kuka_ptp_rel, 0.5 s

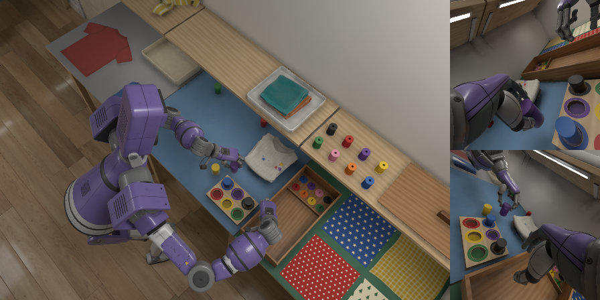R joints 75 63 -36 91 103 -71 -50, 526 -290 885, 5 10 -99, 44 89 11, 52, tips 15 13 125, 24 80 125, 6 81 125, -10 41 66. L joints 71 23 -59 123 9 -87 52, 496 -22 851, 23 -7 -97, -93 28 -24, 35, tips 16 -20 125, 24 -71 126, 5 -70 126, -10 -43 56. Torso joints 359. Base. Camera 200 -678 2353, 17 44 -88, 94 -34 1

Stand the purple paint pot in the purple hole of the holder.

R: PTP_REL {A1 -1.93, A2 4.16, A3 3.89, A4 -6.40, A5 4.18, A6 -0.46, A7 -4.11}
L: PTP_REL {A1 0.68, A2 -12.43, A3 -6.20, A4 -9.66, A5 -6.22, A6 0.31, A7 2.16}
L: GRIP(20.0)
L: SET_thumb({thumb_x -1.3, thumb_y 0.7, thumb_z 0.2})
